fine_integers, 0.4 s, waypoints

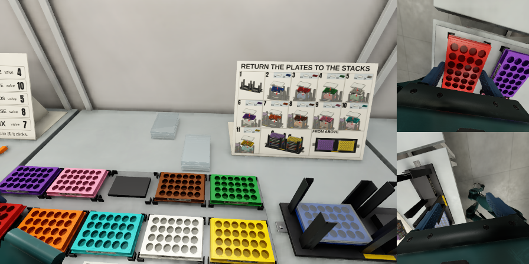R 287 -364 172, 0 1 -100, -95 -31 0, 104. L 128 547 42, -2 0 -100, 95 30 -2, 80. Base. Head 21 39. Camera 110 30 443, 73 27 -62, 35 -94 0
28720,-36373,17234,-25378,18424,103,10400,12823,54672,4160,-18490,-25211,239,7967,0,0,0,3589,6731

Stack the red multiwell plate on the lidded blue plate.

28741,-36351,17243,-25375,18422,105,10400,15689,50308,10902,-18490,-25213,247,6984,46,31,-2,3589,6731
